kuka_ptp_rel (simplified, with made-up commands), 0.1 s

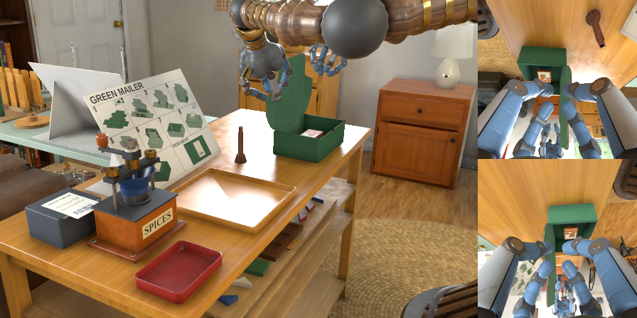R joints 60 77 -88 94 106 -72 -100, 715 -248 230, 4 57 -82, -64 64 42, 29, tips 0 -24 179, 25 0 178, 0 24 179, -24 0 179. L joints 52 79 -89 93 105 -69 -97, 726 163 229, 0 -56 -83, 68 61 -41, 27, tips 0 24 178, 22 0 178, 0 -23 178, -22 0 178. Torso joints 353. Base. Camera 165 1340 537, 46 -81 -37, -87 -50 0

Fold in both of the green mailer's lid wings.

R: PTP_REL {A1 -1.23, A2 -0.26, A3 0.11, A4 -2.03, A5 0.21, A6 0.34, A7 -1.41}
R: GRIP(29.7)
L: PTP_REL {A1 -1.38, A2 -0.08, A3 0.08, A4 -2.15, A5 0.19, A6 -0.01, A7 -0.89}
L: GRIP(29.3)
SET_torso({t1 2.2})
